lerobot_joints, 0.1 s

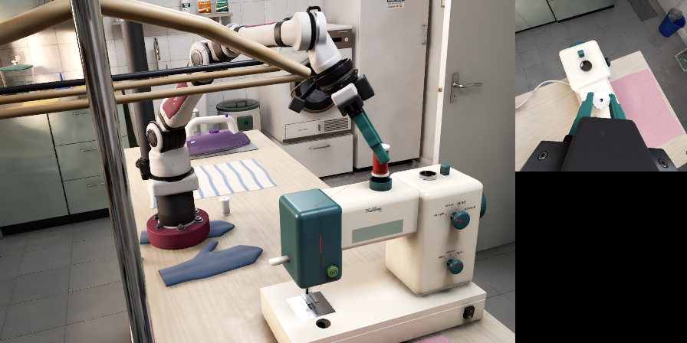R joints 66 41 43 -6 85 -65, 311 -509 1245, 45 -23 -86, -46 -89 0, 28. Camera -126 -1206 1527, 27 89 -36, 95 -31 -6
{"j1.pos": 65.8, "j2.pos": 40.9, "j3.pos": 43.4, "j4.pos": -5.8, "j5.pos": 85.5, "j6.pos": -65.2, "grip.pos": 35}

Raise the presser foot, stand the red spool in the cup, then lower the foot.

{"j1.pos": 66.0, "j2.pos": 41.2, "j3.pos": 44.0, "j4.pos": -5.2, "j5.pos": 84.5, "j6.pos": -65.3, "grip.pos": 1}
